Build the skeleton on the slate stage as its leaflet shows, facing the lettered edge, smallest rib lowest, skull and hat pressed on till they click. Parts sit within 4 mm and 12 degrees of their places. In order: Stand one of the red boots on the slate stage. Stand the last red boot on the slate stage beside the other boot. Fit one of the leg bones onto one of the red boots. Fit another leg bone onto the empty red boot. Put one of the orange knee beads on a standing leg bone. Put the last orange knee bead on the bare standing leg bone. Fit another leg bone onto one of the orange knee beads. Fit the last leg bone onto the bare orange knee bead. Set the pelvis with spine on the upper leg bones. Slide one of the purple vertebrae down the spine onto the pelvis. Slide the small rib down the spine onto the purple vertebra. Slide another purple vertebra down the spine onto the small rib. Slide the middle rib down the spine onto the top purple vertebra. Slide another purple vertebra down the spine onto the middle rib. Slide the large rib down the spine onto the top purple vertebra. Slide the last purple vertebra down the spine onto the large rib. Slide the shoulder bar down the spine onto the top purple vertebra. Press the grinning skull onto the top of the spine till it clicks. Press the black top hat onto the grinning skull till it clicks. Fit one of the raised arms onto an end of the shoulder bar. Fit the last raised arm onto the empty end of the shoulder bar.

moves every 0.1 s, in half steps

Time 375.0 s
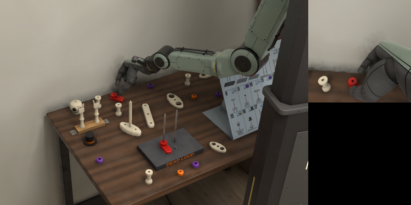C536 R475783667450585484469500595021t519528649i520585650m508552589r486549580e583707603

R500502500500502500500
hold
hold
R488510503500498500500
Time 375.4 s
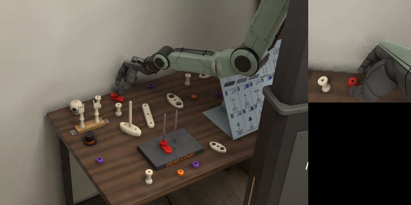C536 R475783667450585484469500595021t519528649i520585650m508552589r486549580e583707603

R477520508500496500500
R474530508
R481536506500498500500
R489532502
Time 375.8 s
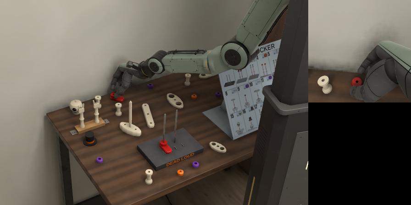C536 R469790669450585483467500594021t519528649i520585650m508552589r486549580e576704608

R496524502
R500512500
R500504500
R500500500
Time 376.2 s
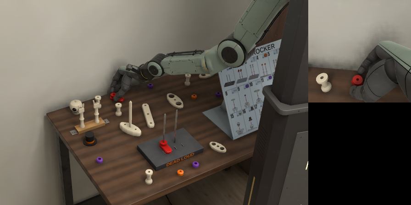C536 R469793669450585483467500594021t519528649i520585650m508552589r486549580e573703610

hold
R500500500t500503500
R500502500t500506500i500497500
R498504499
Rt500505500i500497500
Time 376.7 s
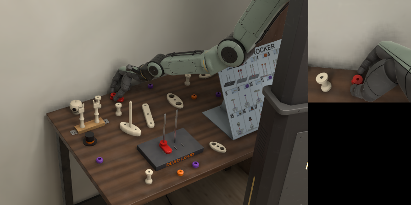C536 R469793669450585483467500594016t519533649i520583650m508552589r486549580e573703610

Rt500504500i500496500
Rt500504500
Rt500504500i500496500
Rt500504500i501496500
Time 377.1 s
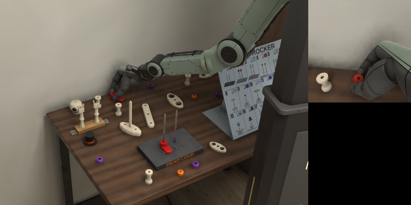C536 R469793668450585483467500594010t520537649i520580650m508552589r486549580e572703610

Rt500504500i501496500
R500502500t500501500i500499500
Rt500506498i500495499m500500499r500500499
Rt501511496i501489497m500500497r500500496
Rt501516495i502485496m500500496
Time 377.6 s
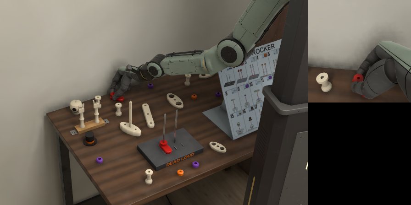C536 R469793668450585483467500594007t520539648i521579650m508552588r486549578e572703610

R500498500t501514496m500500496r500500496
R500486500t500509498i501490498m500500496r500500497
R501470498t500505499i500494499m500500496r500500497
R513464485500504500500m500500496r500501497
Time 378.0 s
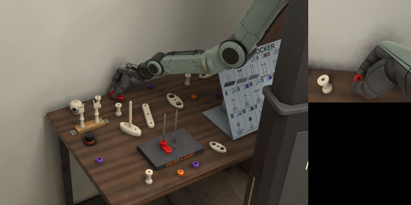C536 R469790668450585483467500594007t520539649i520578650m508552583r486549574e575704609

R528468468500508500500t501506498m500500496r500501497
R541466453502512501500t501507498i501493498m500500496r500501497
R548460444502516501500t501509498i501492498r500501497
R554458436502518501500t501510497i501490497m500501498
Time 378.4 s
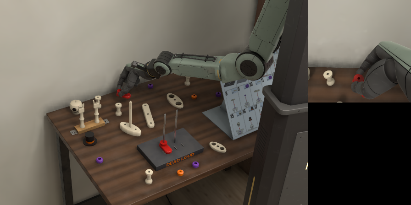C536 R477782659449585488476499597007t520539648i520578650m508552578r486550570e589708598

R558456431502520501500t501512497i501489497m500501498r500501498
R563456427502522501500t501513496i502487496m500502498r500501498
R564454425499524502500t501515496i502486496r500501499
R564454425497526500500
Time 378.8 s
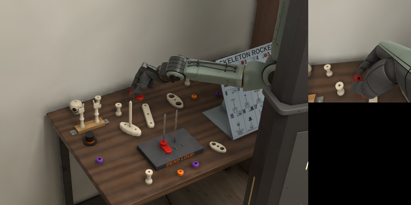C536 R491772644447585498493498600008t520539648i521577650m508554576r486551567e607709588

R565456428497528500500t502515496
R560460435497524500500
R555464441497520498500
R542472452497514498500
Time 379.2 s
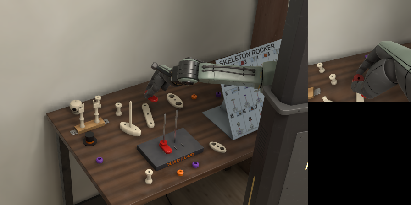C536 R505762630447585508512499599008t520539649i521577650m508554575r486552567e620708589

R529482467498508499500
R516490482
hold
Rt501512496i502489497
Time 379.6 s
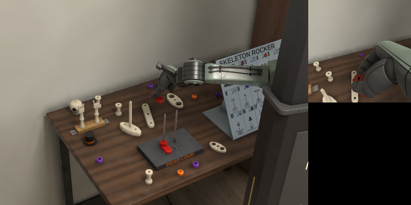C536 R509759625448585509516499599008t520539649i521577650m508554575r486552567e623707590

Rt501507498i501493498
R500500500t501506499i501495499
Rm500499501 B495500500
B485500500
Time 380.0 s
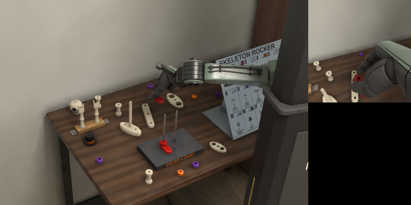C536 R509760625448585509516500599008t520539649i521578650m508554575r486552567e624707590

Rt500506498r500500501 B475500500
R503498492502502501500 B474500500
R502498494 B483500500
hold
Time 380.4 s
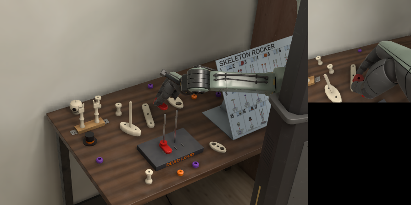C536 R513759614448585510517499599008t520539649i521578650m508553576r486552568e626707581

hold
hold
hold
hold
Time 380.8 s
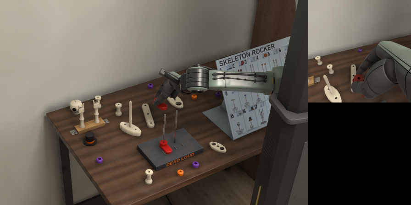C536 R512760616448585509517500599008t520539648i521578650m508553576r486552568e626707581

hold
hold
hold
hold
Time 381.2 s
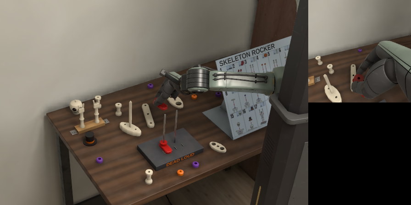C536 R512760616448585509517499599008t520539648i521578650m508553576r486552568e626707581

R502494497
R511476488500506500500
R522456479497512500500
R531442471496516499500t501507498i500493498
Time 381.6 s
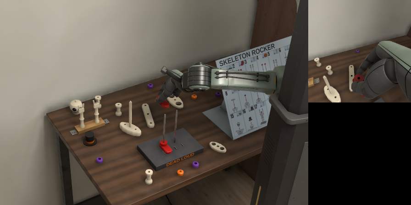C536 R514755613448585511521500598008t520539648i521578650m508553576r486552568e627707582

R537442463494518498500t502508498i501491498
R541460453497518498500t501510497i501490497r500500499
R544482446501514498500t501511497i501489497
R543496447503510500500t501513496i502487496
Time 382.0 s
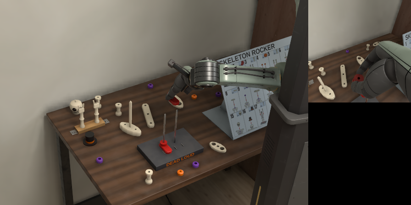C536 R524746603450585517533501594007t520539648i520578650m508553576r486552568e628707586

R536506454503508500500t501514496i502486496m500501499
R521514471
R509520487500502500500
R502514497t501512497i502489497
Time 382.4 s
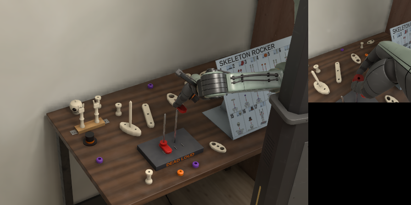C536 R529748597450584520537500593008t520539648i521577650m508554575r486552567e628706590

Rt501507498i501493498
R500500500498500499500t500506499i500495499
Rm500499501
Ri501494499
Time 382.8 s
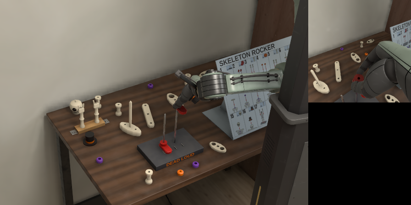C536 R529749597451585520537500593008t520539649i520578650m508554576r486552567e628707590

R498504499500502500500r500500501
R498506499500504500500
R497506498498504499500
R497506498498504499500
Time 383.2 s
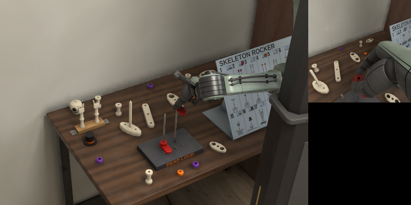C536 R528750597451585520539500592008t520539649i521578650m508553576r486552568e626707589

R498506499500504500500
R500508500
R500508500
R500508500
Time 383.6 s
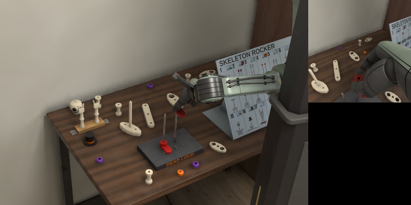C536 R528751596452585521541500591008t520539649i521578650m508553576r486552568e625707589

R500508500
R500508500
R500508500
R500508500
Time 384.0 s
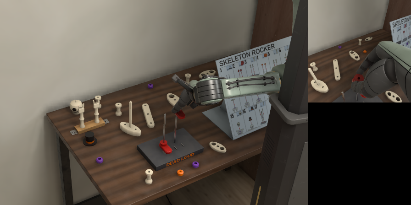C536 R528753596452585521541500591008t520539649i521578650m508553576r486552568e625707589

hold
R500502500
hold
hold
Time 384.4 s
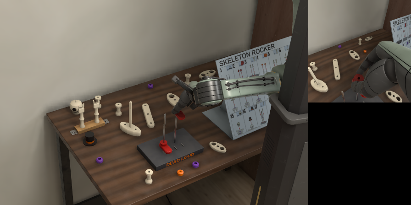C536 R528754597452585521541500591008t520539649i521578650m508553576r486552568e625707589

R500522500
R500546500
R501562498i501493498
R501568498t501508498i501491498
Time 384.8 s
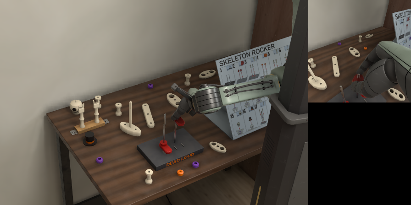C536 R528763596452585522541500591008t520539649i521578650m508553576r486552568e625707589

R502572501t501510497i501490497r500500499
R502572501t501511496i502489497
R501568498t501513496i502487497m500501500
R501562498t501514495i502486496
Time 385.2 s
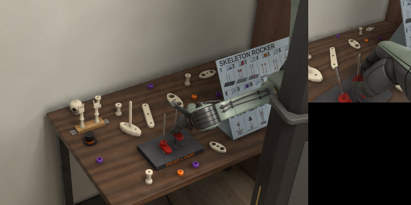C536 R528779597452585522541500591007t520539648i521578650m508554576r486552568e622708587

R502548501t501514496
R502532501
R503514500
Rt501512497i502488497
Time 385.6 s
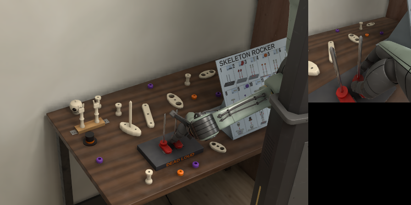C536 R528787597452585522541500591007t521539648i521577650m508554576r486552567e620708586

Rt500514496i502487496
Ri502486496
hold
R501500498500496500500
R502502501500492500500
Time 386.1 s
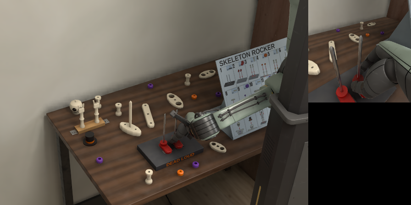C536 R528787597451585521540500592007t521539649i521577650m508554576r486552567e620708587

R502500501500492500500
R503500500500494500500
R501502498
R501504498
